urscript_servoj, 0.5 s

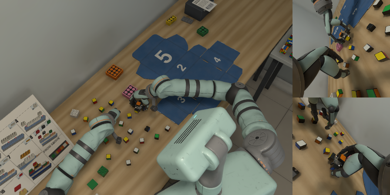R joints 66 42 -53 98 73 -75 54, 565 -56 48, -5 5 -100, 84 55 -1, 45, tips 13 10 105, 22 76 105, 5 59 104. L joints 59 48 -49 110 65 -73 31, 547 85 63, 25 9 -96, -58 81 -8, 18, tips 12 -18 104, 13 -61 105, 5 -36 62. Torso joints 184. Base. Camera -49 246 1185, 47 -26 -84, -49 -87 -1
servoj([1.1483, 0.7299, -0.9225, 1.7049, 1.2703, -1.3091, 0.9389]) # right
rq_move(114) # right
set_thumb([0.013, 0.010, 0.105]) # right
set_index([0.022, 0.076, 0.105]) # right
set_middle([0.005, 0.059, 0.104]) # right
servoj([1.0327, 0.8315, -0.8521, 1.9270, 1.1347, -1.2664, 0.5402]) # left
rq_move(199) # left
set_thumb([0.012, -0.018, 0.104]) # left
set_index([0.013, -0.061, 0.105]) # left
set_middle([0.005, -0.036, 0.062]) # left
set_torso([0.184])
set_base([0.000, 0.000, 0.0000])

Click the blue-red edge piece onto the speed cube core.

servoj([1.1259, 0.7246, -0.9169, 1.6364, 1.2861, -1.2349, 0.8094]) # right
rq_move(29) # right
set_thumb([0.013, -0.003, 0.104]) # right
set_index([0.020, 0.088, 0.104]) # right
set_middle([0.005, 0.081, 0.105]) # right
servoj([1.0329, 0.8332, -0.8512, 1.9255, 1.1347, -1.2644, 0.5368]) # left
rq_move(198) # left
set_thumb([0.013, -0.018, 0.104]) # left
set_index([0.012, -0.060, 0.105]) # left
set_base([0.000, 0.000, -0.0002])
